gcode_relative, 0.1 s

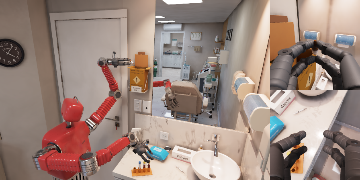R 600 170 258, 55 39 -74, 48 -87 -10, 34, tips 18 -25 147, 18 25 147, -18 25 146, -18 -25 147. L 268 534 884, 93 37 2, 37 -93 0, 0, tips 19 8 146, 18 -8 147, -18 -5 146, -18 5 146. Camera 914 -880 1099, -37 88 -29, 92 38 1

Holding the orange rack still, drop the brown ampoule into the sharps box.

T1 G91 G1 X0.0 Y0.0 Z0.0 A0.0 B0.0 C0.0 S34.1
T2 G91 G1 X7.1 Y16.8 Z-0.5 A-0.6 B1.6 C0.7 S0.0
